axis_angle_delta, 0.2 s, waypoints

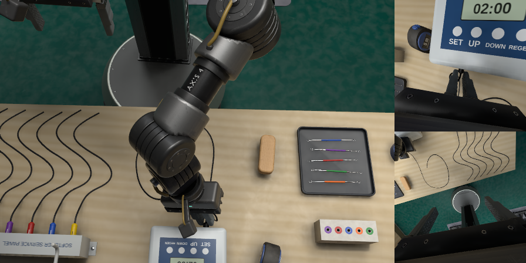R 457 0 1170, 0 0 -100, 0 -100 0, 110. L 707 243 864, 26 29 -92, -1 -95 -31, 12. Camera 844 251 1694, -38 -5 -93, -9 100 -1

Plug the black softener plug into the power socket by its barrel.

right position: 0.0 0.0 0.0
left position: 0.5 0.1 0.0; rotation: 0.23 -0.87 -0.43 0.2; gripper: 0.0
